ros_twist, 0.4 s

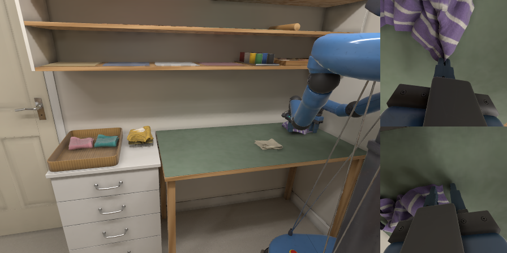R 694 -153 17, 0 0 -100, -95 -31 0, 30. L 631 49 41, 6 -4 -100, -97 -25 -5, 2. Base. Camera -848 753 620, 93 2 -36, 3 -100 2

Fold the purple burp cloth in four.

right_twist: {linear: {x: 0.001, y: 0.000, z: -0.014}, angular: {x: 0.00, y: 0.00, z: 0.00}}
right_gripper: {position: 0.030}
left_twist: {linear: {x: 0.000, y: 0.000, z: 0.000}, angular: {x: 0.00, y: 0.00, z: 0.00}}
left_gripper: {position: 0.000}
cmd_vel: {linear: {x: 0.000, y: 0.000}, angular: {z: 0.000}}
